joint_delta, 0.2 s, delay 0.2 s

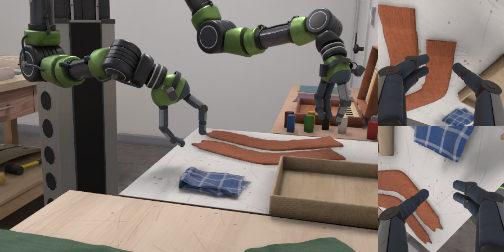R joints 1 -12 114 52 -60 114, 497 -117 897, 34 26 -90, -53 -74 -41, 40, tips 0 -29 145, 12 28 147, -12 28 147. L joints 1 31 72 23 -70 143, 710 190 928, 0 0 -100, 83 -56 0, 39, tips 0 29 146, 12 -28 147, -12 -28 147. Torso joints 673. Base. Camera 1165 -890 1160, -64 73 -23, 75 66 1

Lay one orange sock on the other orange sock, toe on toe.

R347542496381401578501t500500500i500500500m500501500 L500500500500500500501t500500500i500500500m500500500 B500500500
